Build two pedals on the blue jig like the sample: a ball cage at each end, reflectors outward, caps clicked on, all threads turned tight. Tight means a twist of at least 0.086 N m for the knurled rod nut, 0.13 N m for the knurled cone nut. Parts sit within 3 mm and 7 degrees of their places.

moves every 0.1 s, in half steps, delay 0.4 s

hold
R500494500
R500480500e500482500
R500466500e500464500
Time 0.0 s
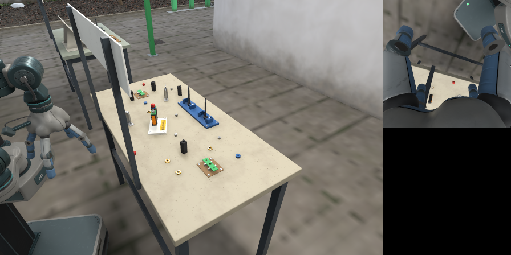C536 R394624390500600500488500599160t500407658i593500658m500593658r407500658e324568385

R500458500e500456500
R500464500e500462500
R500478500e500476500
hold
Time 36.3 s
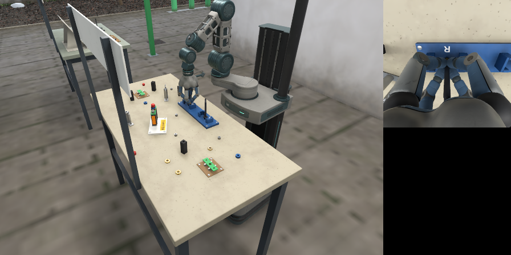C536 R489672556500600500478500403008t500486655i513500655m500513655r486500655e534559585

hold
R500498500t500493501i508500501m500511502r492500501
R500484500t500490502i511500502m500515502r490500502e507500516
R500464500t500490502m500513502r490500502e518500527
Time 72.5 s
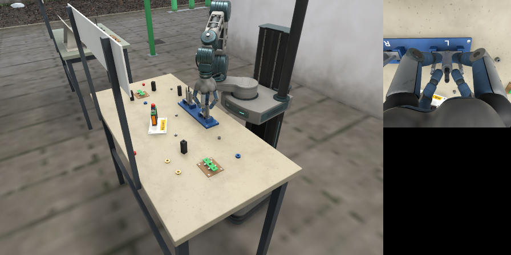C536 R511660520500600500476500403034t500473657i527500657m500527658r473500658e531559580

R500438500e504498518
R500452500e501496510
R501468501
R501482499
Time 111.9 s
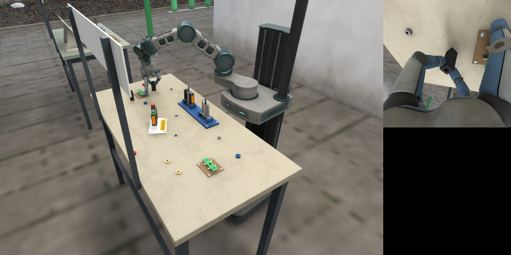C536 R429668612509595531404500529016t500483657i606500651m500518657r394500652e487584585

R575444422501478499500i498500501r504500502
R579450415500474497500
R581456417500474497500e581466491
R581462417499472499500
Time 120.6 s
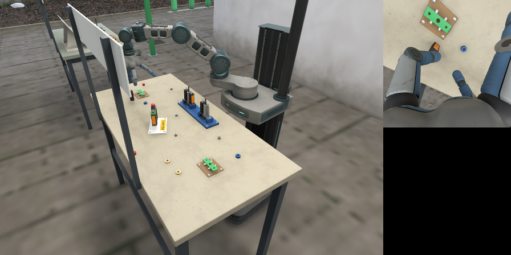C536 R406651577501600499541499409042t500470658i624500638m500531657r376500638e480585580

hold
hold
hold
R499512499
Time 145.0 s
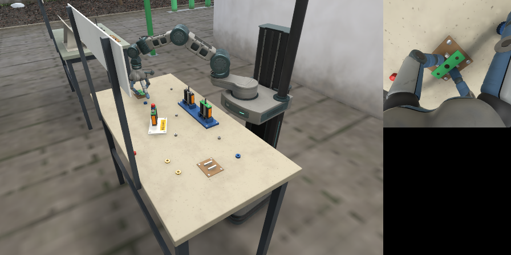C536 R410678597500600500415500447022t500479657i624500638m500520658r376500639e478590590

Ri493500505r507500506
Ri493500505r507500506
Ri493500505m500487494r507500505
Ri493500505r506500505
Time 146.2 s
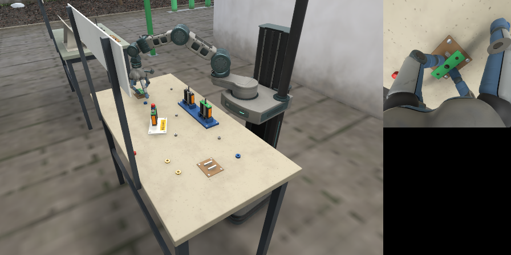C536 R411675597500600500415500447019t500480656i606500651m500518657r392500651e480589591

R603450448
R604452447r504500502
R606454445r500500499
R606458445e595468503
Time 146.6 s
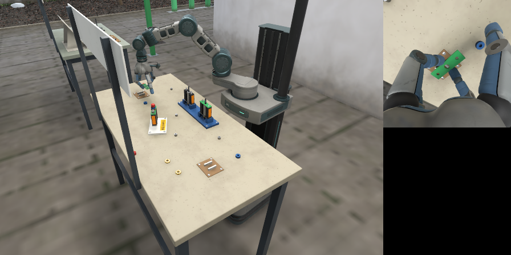C536 R426662589499600500415500447019t500480656i598500655m500518657r395500652e498572588

R607462444r501500500e593476510
R608464445r504500502
R607468444
R603474445
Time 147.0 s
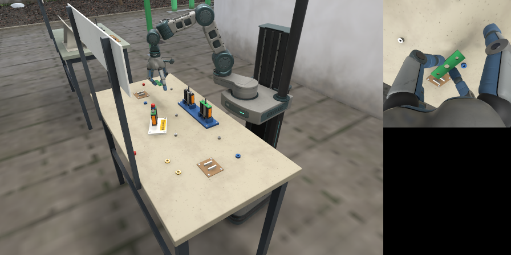C536 R446653579499600501415499447019t500480656i597500656m500518657r400500655e514563586

R596480449
R583490456
R566500464
R541510477
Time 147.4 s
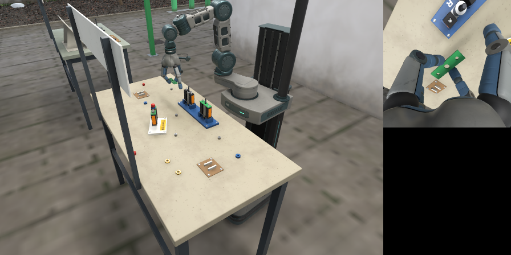C536 R471645565499600501415499447019t500480656i597500656m500518657r402500655e539559590

R521514488
R509510494
hold
hold
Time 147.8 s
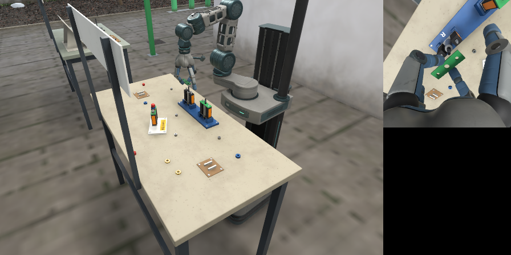C536 R486643557499600500415499447019t500480656i597500656m500518657r402500656e546559594

hold
R499510501
R499518501
R499522501500498500500
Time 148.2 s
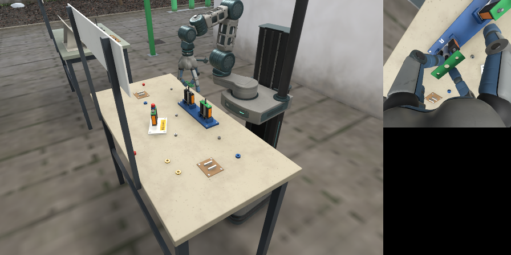C536 R489645556500600500415500447019t500480656i597500656m500518657r402500656e546560595

R500522500
R500520500
R500520500
R499522499
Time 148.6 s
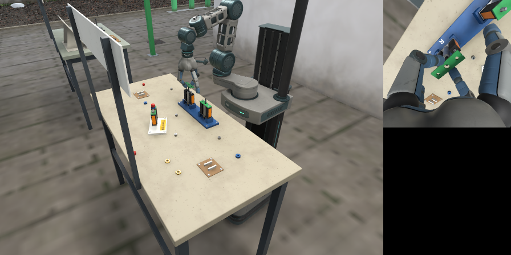C536 R489648556500600500415500447019t500480656i597500656m500518657r402500656e546560594

R500522500
R500522500
R500518500
R500510500
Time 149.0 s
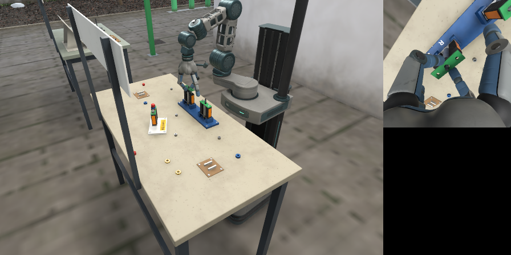C536 R489652556500600500415500447019t500480656i597500656m500518657r402500656e544559593

R500504500
hold
hold
Rt500504498m500493497
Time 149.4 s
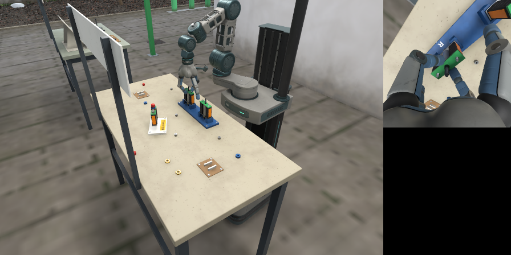C536 R489657556500600500415500447019t500480656i597500656m500518657r402500656e542559592

Rt500499500m500501500
Rt500498500m500502500
Rt500496500m500504500
Rm500504500
Rt500497500i502500499m500504500r498500499
Ri513500493m500504500r486500492
Rt500499501i515500492m500503500r485500491
R500498500t500500501i519500489r483500489
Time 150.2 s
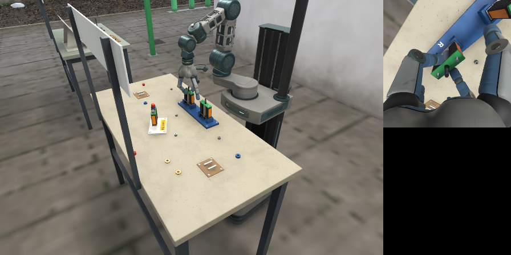C536 R489657556500600500415500447026t500476656i597500656m500521657r402500656e542559592

R500486500i513500491r487500490
R500470500i512500490r490500492
R500452500r493500495
R499442501i505500495
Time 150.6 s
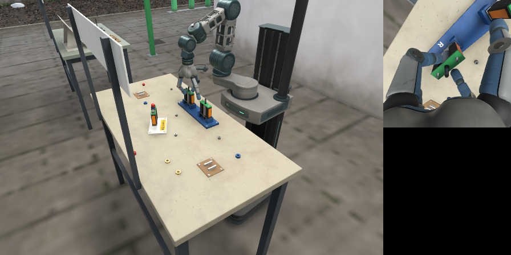C536 R489657556500600500415500447032t500474657i611500648m500525657r389500648e542559592

R494450511r497500498
R485464528r498500498
R471480556
R458492580
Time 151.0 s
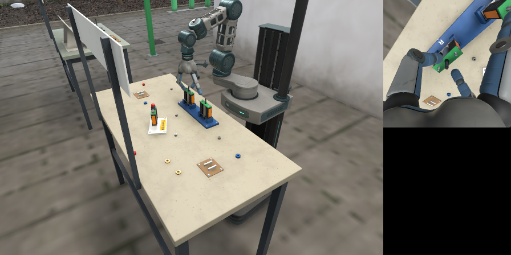C536 R489649556500600500416500447032t500475657i622500640m500525657r379500640e545559593

R447504595
R443514602
R443524605e459500506
R444532604e450504515
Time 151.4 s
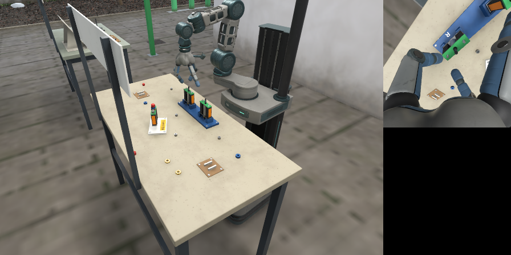C536 R484642565500600500416500446032t500475657i624500639m500525657r376500639e548560595

R446540602
R446546597
R449552588
R456556578
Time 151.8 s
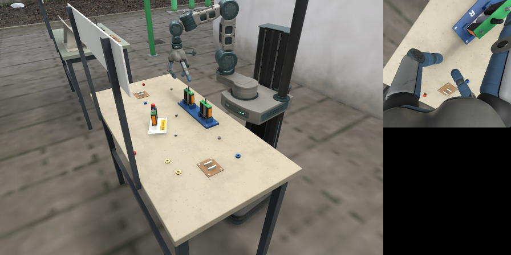C536 R473646587501600499416500447032t500475657i624500639m500525657r376500638e542559594

R468556559
R478554538
R488542520
R496528507
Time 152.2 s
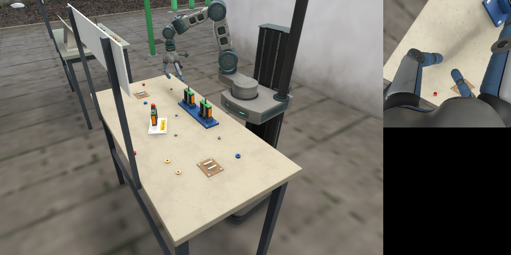C536 R461657609501600499416500446032t500475657i624500639m500525657r376500638e525562600

R500514500
hold
R499500499
hold
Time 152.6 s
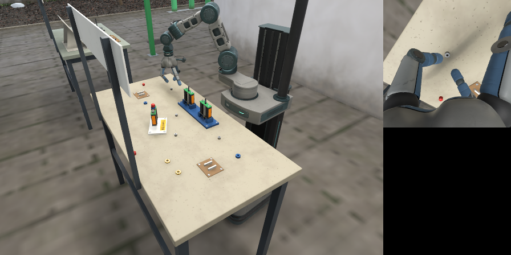C536 R458666615500600500416500446032t500475657i624500639m500525657r376500638e520565602

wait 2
R500514500
R500530500
R500546497
R500552497
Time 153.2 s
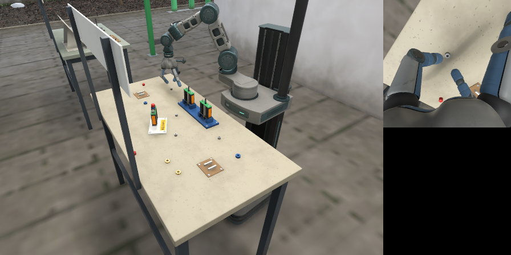C536 R458667615500600500415500447032t500475657i624500639m500525657r376500638e519565602

R500542500
R500528500
R500514500
hold
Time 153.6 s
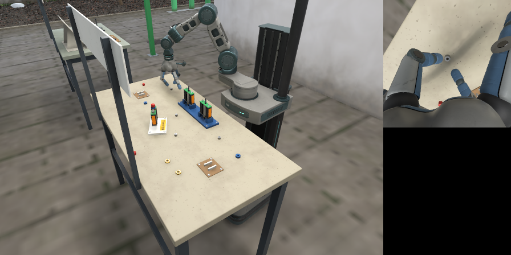C536 R458673614500600500415500447032t500475657i624500639m500525657r376500638e516567603

hold
Rt500504500m500496500
hold
Rt500505500
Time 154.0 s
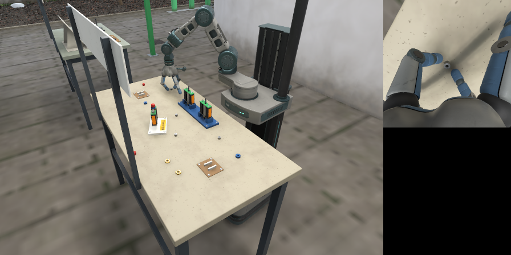C536 R458680614500600500415500447031t500475657i624500639m500525657r376500638e512569603

Rt500505500m500496500
Rt500505500m500496500
Rt500505500m500496500
Rt500505500m500496500
Rt500505500m500496500
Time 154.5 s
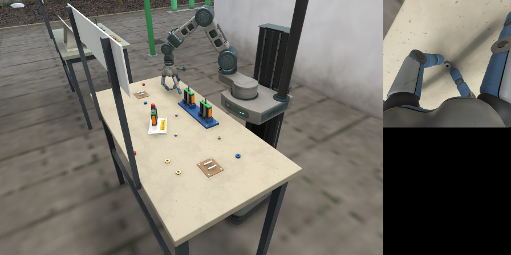C536 R458680614500600500415500447024t500479657i624500639m500522657r376500638e512569603

Rt500505500m500496500
Rt500501499m500498499
Rt500503498i498500502m500494497r502500502
Ri495500504r505500504
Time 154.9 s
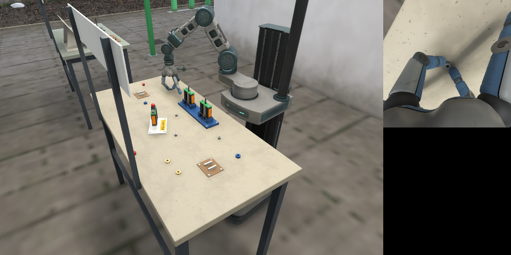C536 R458679614500600500415500447015t500484657i624500639m500518657r376500638e512569603

Rt500505498i494500506m500493497r507500506
Ri494500505r507500506
Ri493500505r507500505
Ri495500504r506500504
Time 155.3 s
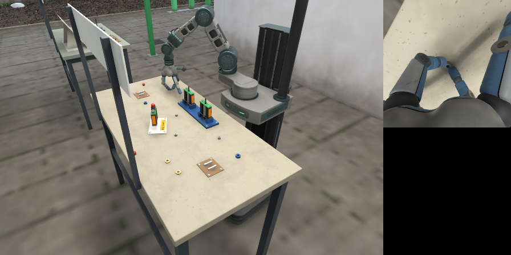C536 R458680614500600500415500447011t500486657i623500639m500517657r377500639e513569603

Ri495500503r504500503
R501492499i495500503r505500504
R501476496i497500502r506500504
R509456483500494500500t500503499i497500502m500495498r501500501
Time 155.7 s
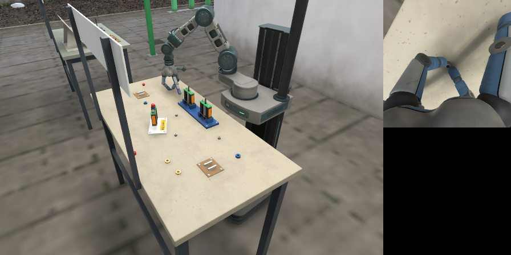C536 R458680614500600500415500447011t500487657i615500646m500517657r385500646e513569603

R520442461500480500500i499500501r497500497
R534434440500466500500r497500497
R541434427500456500500i501500499r497500497
R542440420499448499500r501500500
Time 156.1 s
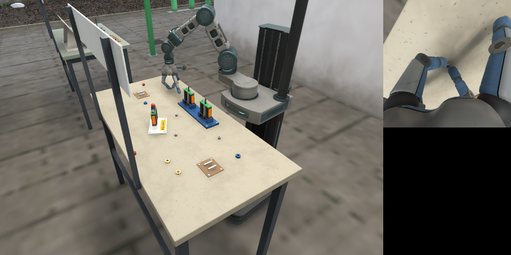C536 R458675613500600500416500445011t500487657i610500649m500517657r391500650e516567602

R542444417500444497500e561486488
R544448416500442497500m500493497r502500502
R547450416499442499500t500504498i499500501r502500502
R547452413499446499500i498500502r503500502
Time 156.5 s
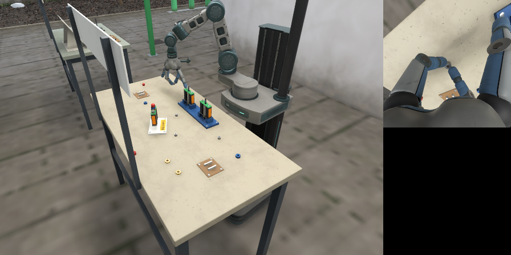C536 R465662600499600500433499426011t500487658i610500649m500517657r388500647e526562598

R547456413499452499500i497500502r503500502
R544462419499460499500
R539472429500472497500i499500500
R529482444500484497500i499500500
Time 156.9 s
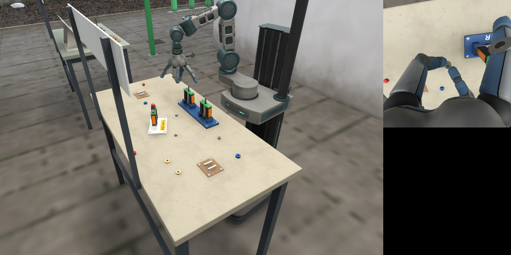C536 R475651582499600500470500405011t500487658i610500649m500516657r390500649e539559595

R519494462
R510502479t500503498m500494497
Rt500503499i502500499m500495498r499500499
R501500499i503500498r498500498
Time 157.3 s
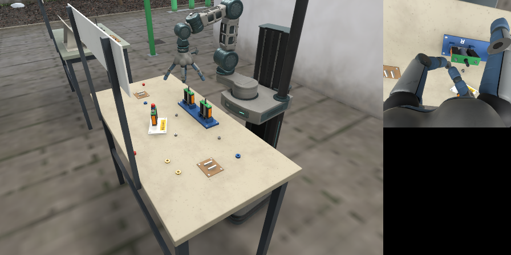C536 R483644566500600501495501400011t500487657i608500650m500517657r392500650e546559596

Ri503500498r497500498
Ri503500499
R497508500
R497524500
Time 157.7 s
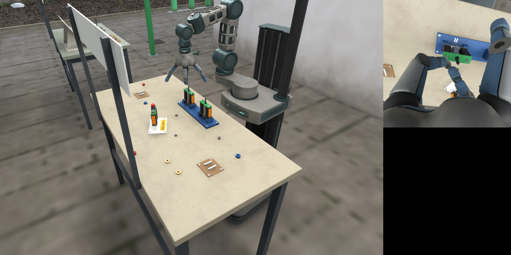C536 R485644562500600500496500400011t500486658i608500650m500517657r392500650e546559595

R499532501i502500498r499500500
R500530503i505500496
R499524501
R500520500r499500499
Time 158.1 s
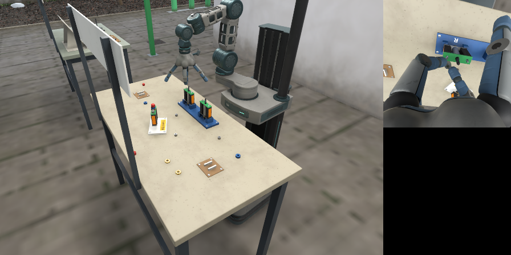C536 R485646562500600500496500400011t500486658i611500649m500517658r389500648e545559595

R500514500r497500498
hold
R500502500t500503498r499500499
Rr498500499
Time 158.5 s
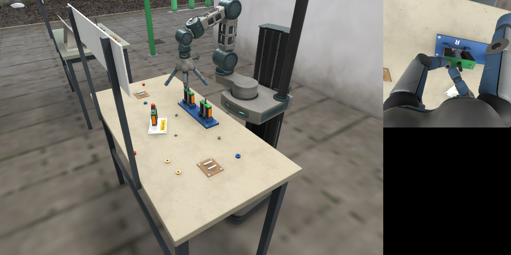C536 R485651562500600500496500400011t500486658i615500646m500517658r388500648e544559594

hold
R500500500500524500500r501500500
R500502500500564500500r499500499
R500502500500594500500
R500500500500604500500m500494497r503500502
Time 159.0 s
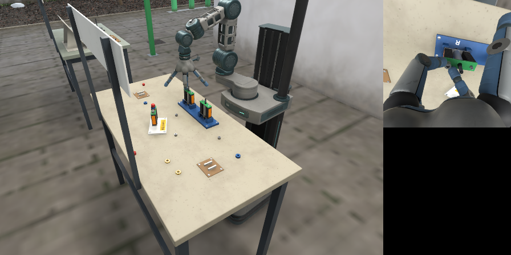C536 R485652562500600500496500400011t500486657i616500645m500516657r385500646e543559594

R500500500500604500500t500504498i499500500m500493497r505500503
R500500500500604500500t500505498i498500501m500492496r506500504
R499500499500604500500i497500503r507500504e497500503
R499500499500604500500t500506497i493500505m500491495r507500504
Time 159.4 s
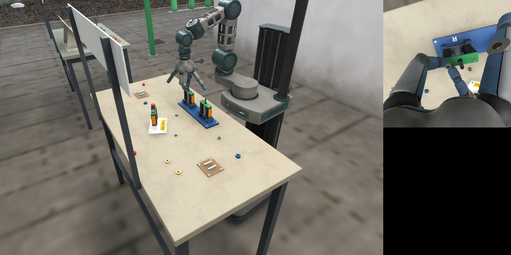C536 R485653563500600500448500415011t500487657i616500645m500516657r385500645e544559594

R500500500500604500500i493500505r507500504
R499500499500604500500i494500504r507500504
R500500500500582500500i495500503m500492496r506500503
R500500500499540501500i495500503r506500503
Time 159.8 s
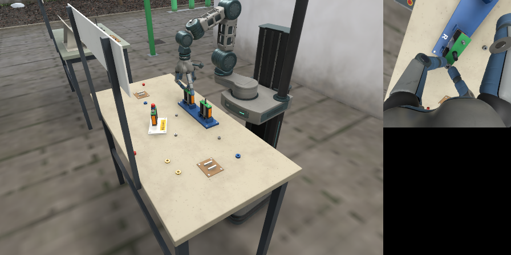C536 R485653562500600500403500476010t500486657i614500646m500515657r392500650e544559593

hold
R499498501500500500500i496500502
hold
hold
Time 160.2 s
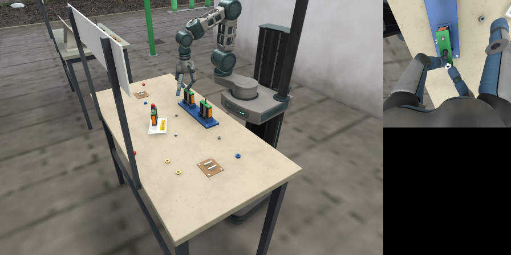C536 R485653562500600500408500540010t500487657i607500651m500515657r399500654e544559593

Rt500503498m500496498
R499500499500492500500t500501500i502500499m500501500
R499500499500456500500t500498500m500502500
R500500500500418500500t500496500m500504500
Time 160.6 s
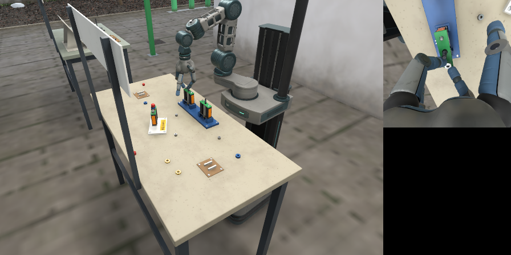C536 R485653562500600500409500541010t500486657i603500654m500515657r402500655e544559593

R499500501500400500500
R500500500500396500500m500502500
R500500500500396500500t500498500i506500497r492500496
R500500500500396500500i513500492r483500490
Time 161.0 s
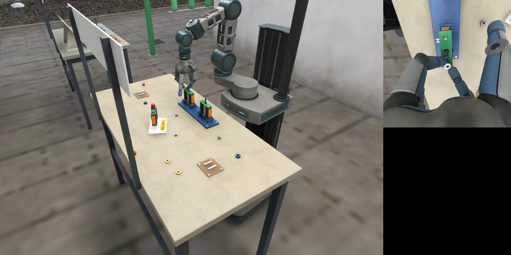C536 R485652562500600500401500511014t500484657i604500653m500517657r402500655e544559593

R500500500500396500500i513500491r482500489
R500500500500396500500t500499500i512500490r483500488
R500500500500396500500i509500492m500501501r489500492
R500500500500402500500r492500493
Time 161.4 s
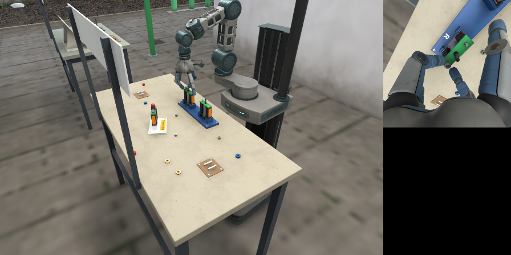C536 R485652562500600500416500446019t500481657i607500651m500519657r399500654e544559593

R501500499500438500500i504500496r495500496
hold
R500500500
Ri501500499
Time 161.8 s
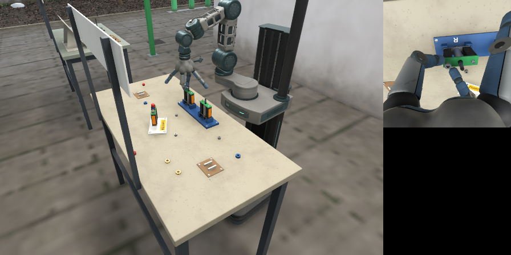C536 R485653563500600500486500401021t500480657i622500640m500520657r379500641e543559594

Rt500505500m500494500
hold
R500500497t500505500m500494500
Rt500505500m500494499
R501500499500508500500t500501500m500497499
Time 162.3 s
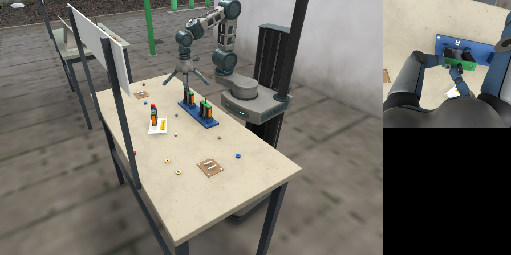C536 R485653562500600500496500400021t500480657i624500638m500520658r376500638e543559594

R500500500500544500500t500504498i498500502m500493496r501500501
R500500500500582500500t500506496i494500505m500489494r504500504
R500500500500602500500t500508495i493500506m500487493r507500506
R500500500500604500500i493500505r507500506e499498504
